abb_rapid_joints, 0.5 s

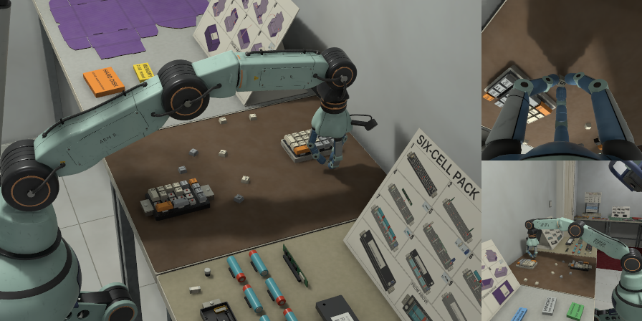R joints 7 46 37 1 83 148, 658 -80 36, 1 -1 -100, -91 -42 0, 13, tips 0 -14 146, 13 7 147, -14 7 146. Torso joints 86. Base. Camera -119 -1418 1199, 30 74 -61, 93 -37 1
MoveAbsJ [7.0,46.4,37.0,0.9,83.4,148.2], vmax, fine, tool0;
g_MoveTo 13.3;
Set_thumb [0.0,-14.0,146.3];
Set_index [13.0,6.8,146.8];
Set_middle [-13.7,6.9,146.3];
Set_torso [85.8];
Set_base [0.0,0.0,0.0];

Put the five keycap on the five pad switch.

MoveAbsJ [7.2,32.4,59.4,1.0,75.0,127.0], vmax, fine, tool0;
g_MoveTo 0.3;
Set_thumb [0.0,-11.0,145.0];
Set_index [5.3,3.3,143.4];
Set_middle [-6.7,4.9,144.3];
Set_base [-0.1,0.0,0.0];
